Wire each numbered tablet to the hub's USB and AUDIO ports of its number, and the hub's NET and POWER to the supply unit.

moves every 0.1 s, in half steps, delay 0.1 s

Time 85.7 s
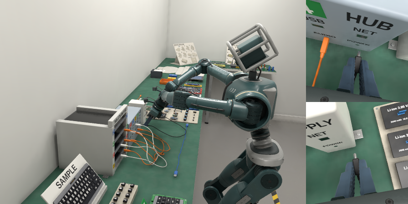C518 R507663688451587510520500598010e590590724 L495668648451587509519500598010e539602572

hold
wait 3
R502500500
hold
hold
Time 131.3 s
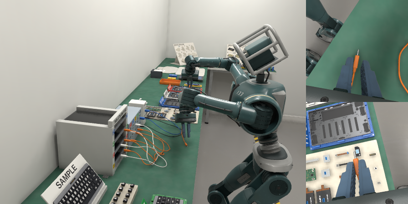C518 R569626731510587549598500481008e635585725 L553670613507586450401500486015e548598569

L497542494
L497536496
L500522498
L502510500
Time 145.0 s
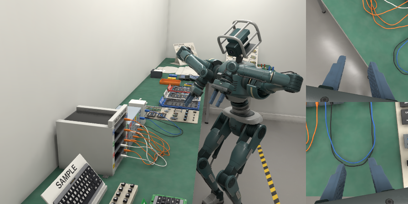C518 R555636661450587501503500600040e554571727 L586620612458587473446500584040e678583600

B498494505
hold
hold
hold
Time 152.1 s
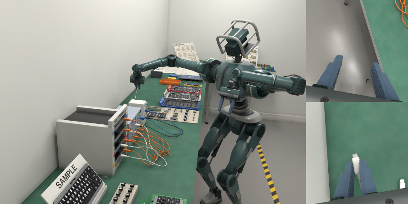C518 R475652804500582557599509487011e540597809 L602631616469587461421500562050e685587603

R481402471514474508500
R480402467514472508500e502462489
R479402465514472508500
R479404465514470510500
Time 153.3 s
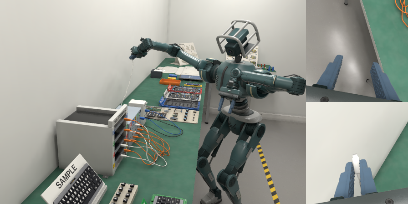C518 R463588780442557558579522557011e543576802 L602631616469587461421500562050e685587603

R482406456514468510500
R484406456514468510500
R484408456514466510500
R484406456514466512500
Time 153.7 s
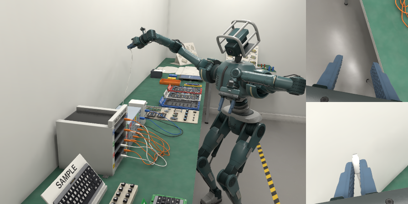C518 R459567770425546548561519577011e545568798 L602631616469587461421500562050e685587603

R484406454514468512500
R484406454514468510500
R486408454514468510500
R488410453514468512500
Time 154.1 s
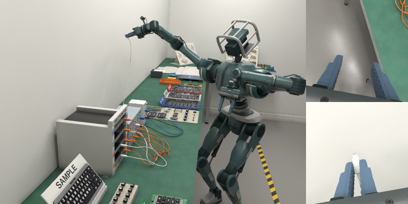C518 R456546760412536532539514591011e547563794 L602631616469587461421500562050e685587603

R492412453514468512500
R501418451512470510500
R511428449512474508500
R521438449509478506500
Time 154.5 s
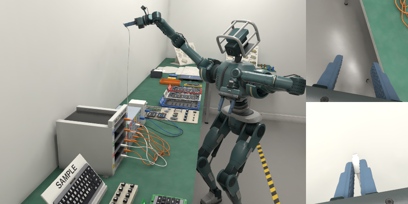C518 R455528749404526513516507599011e549557788 L602631616469587461421500562050e685587603

R533448447507482505500
R545460447507484503500
R555468445505486503500
R567480445502490502500
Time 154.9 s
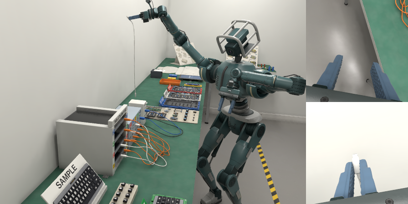C518 R464517738403522501502501600011e552553783 L602631616469587461421500562050e685587603

R577488443502494502500e524478500
R585496442502494500500
R589500443
R589500443500498498500
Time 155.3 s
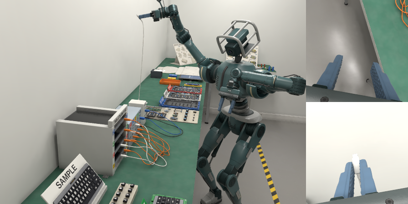C518 R482515725402521497496500600011e557549783 L602631616469587461421500562050e685587603

R589500441500496498500
R591500441
R591500443500498498500
R591500443500496498500
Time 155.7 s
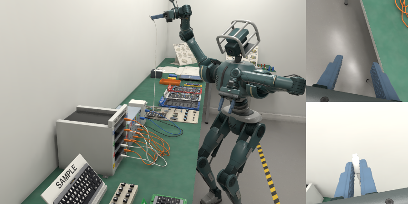C518 R502515713403522495494500600011e562544779 L602631616469587461421500562050e685587603

R591500443
R591500441500496500500
R591500441500496500500
R589500443500496498500
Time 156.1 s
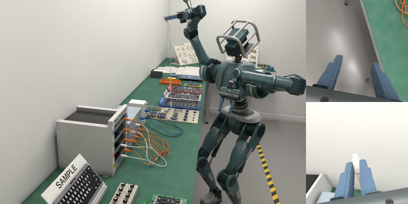C518 R522515700403522492491500600011e569539771 L602631616469587461421500562050e685587603

R589500443
R589500443500496500500
R587500444
R578500449500498498500
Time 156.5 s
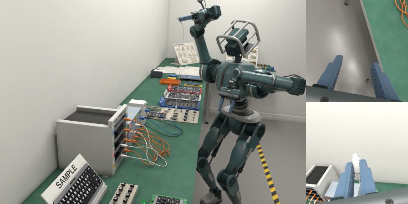C518 R542515688403523489489500599011e578535761 L602631616469587461421500562050e685587603

R571500455500498498500
R562498460500496500500
R553500466
R540500474
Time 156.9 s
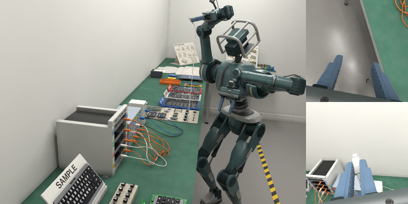C518 R558515678404524487487500599011e588534750 L602631616469587461421500562050e685587603

R531500480500498500500
R522500486
R513500492
R506498497
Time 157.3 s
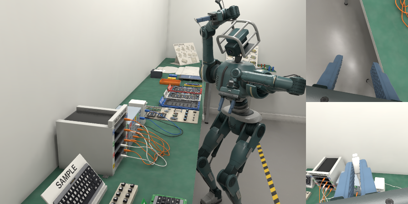C518 R564515674404524487486500599011e593534745 L602631616469587461421500562050e685587603

hold
R500500500
hold
hold
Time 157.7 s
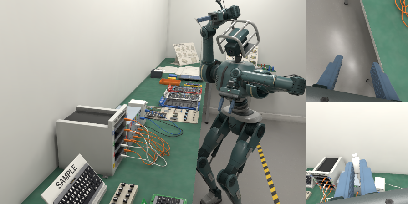C518 R564515674404524486486500599011e594535745 L602631616469587461421500562050e685587603

B500501499
B501503498
B502505497
B502506497
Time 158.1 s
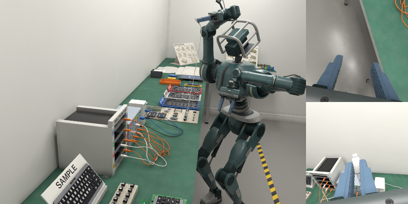C518 R564515674404524487486500599011e594535744 L602631615469587461422500562050e685587602

B502508495
B503510494
B504512493
B505514492
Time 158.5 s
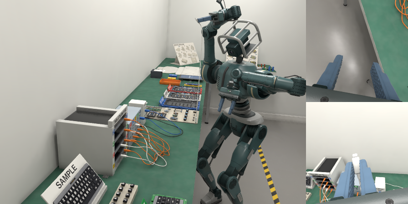C518 R565515671404524488488500599011e595535742 L601631612468587462423500563050e684587598

B505516490
B505517489
B506519489
B507520488
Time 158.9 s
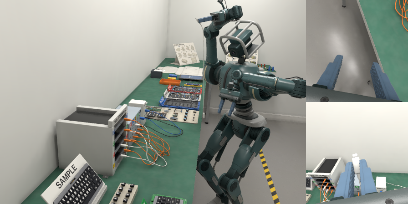C518 R565515667403524491491500600011e598535736 L600631606467587463425500566050e682587590

B507522486
B507524485
B508525485
B509526484
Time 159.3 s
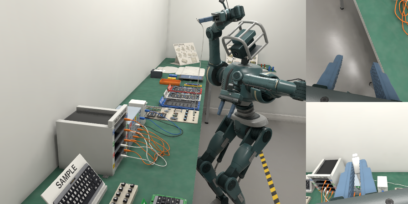C518 R565515660403524495495500600011e601535729 L597631599466587464427500569050e679587579

B509528483
B510529482
B510530482
B510532481
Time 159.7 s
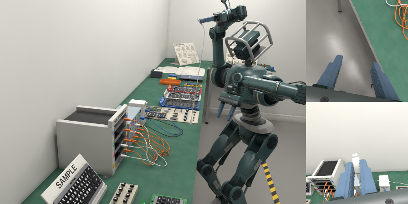C518 R565515652403524501501500600011e604535719 L594631589464587466431500573050e675587566

B511533480
B511534479
B511535479
B512535478
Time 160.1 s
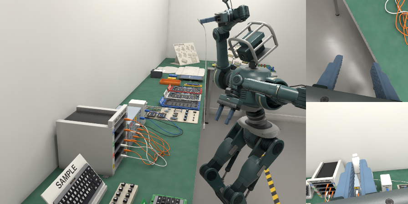C518 R564515643403524507507500600011e607535707 L589631578462587468436500577050e669587550

B513536478
B513537477
B512538477
B512538476
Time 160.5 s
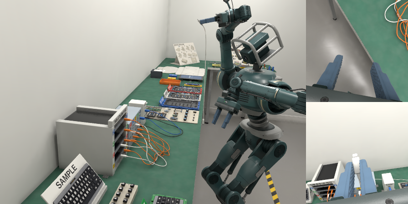C518 R562515632404524513514500599011e610535694 L583631566460587471441500581050e660587532

B513539476
B513539476
B513540476
B513540476
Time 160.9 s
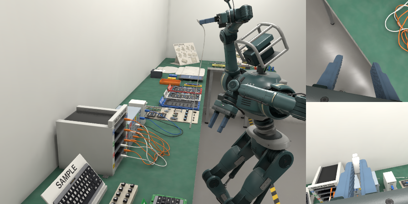C518 R560515621405524520521500598011e612535679 L575631554458587474448500585050e650587515

B514540476
B514540475
B513540475
B513540476
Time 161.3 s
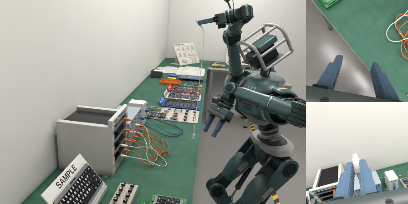C518 R557515610407524528529500596011e613535664 L567631542456587477454500589050e639587497

B513539476
B513539476
B513539476
B513539476
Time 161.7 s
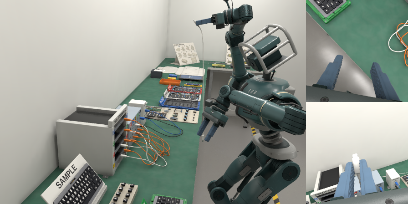C518 R553515600409524534536500593011e613535649 L558631531454587481461500592050e626587481

B513538477
B513537477
B512536478
B512536478
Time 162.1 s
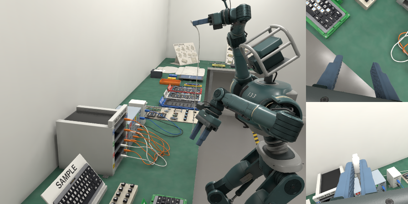C518 R548515590412524541542500591011e611535635 L548631521453587484468500595050e613587466

B511535478
B511534479
B511533480
B511532481
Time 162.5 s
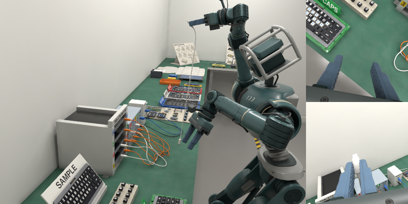C518 R543515582415524547548500588011e610535622 L539631512452587487474500597050e599587453

B510531481
B510529482
B509528483
B508527484
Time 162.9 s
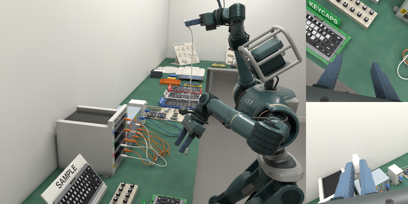C518 R539515574418524551553500585011e607535611 L530631505451587490479500598050e587587443

B508526484
B508524485
B508522486
B507521487
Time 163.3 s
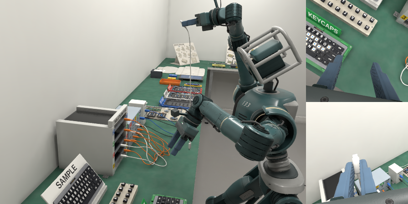C518 R534515568420524555557500582011e604535601 L523631500451587492484500599050e576587435

B506519488
B505518490
B505516491
B505514491
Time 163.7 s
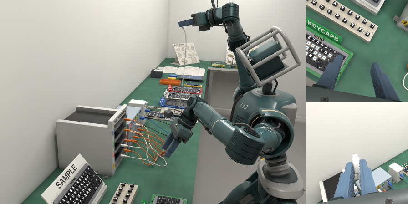C518 R531515564422524558560500580011e602535594 L517631496451587494488500599050e568587429

B504512492
B503510494
B503509495
B502507496
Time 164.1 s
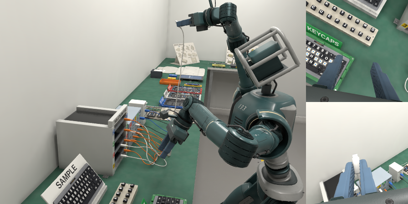C518 R529515562423524560562500579011e600535590 L513631494451587495490500599050e562587425

B501505497
B501503498
hold
hold
